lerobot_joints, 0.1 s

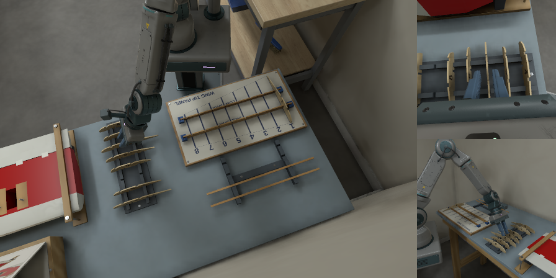R joints -21 29 -31 120 -41 25 -78, 530 -148 59, 19 -53 -83, -94 -34 0, 20. Torso joints 487. Base. Camera 838 153 853, -37 -2 -93, -2 100 -1
{"j1.pos": -21.5, "j2.pos": 29.3, "j3.pos": -30.9, "j4.pos": 119.8, "j5.pos": -41.0, "j6.pos": 25.3, "j7.pos": -78.1, "grip.pos": 18, "t1.pos": 487.4, "forward.pos": 0.0, "left.pos": 0.0, "turn_left.pos": 0.0}

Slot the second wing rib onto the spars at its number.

{"j1.pos": -22.8, "j2.pos": 31.0, "j3.pos": -32.2, "j4.pos": 120.4, "j5.pos": -42.1, "j6.pos": 23.4, "j7.pos": -75.7, "grip.pos": 18, "t1.pos": 487.4, "forward.pos": 0.1, "left.pos": 0.0, "turn_left.pos": 0.0}
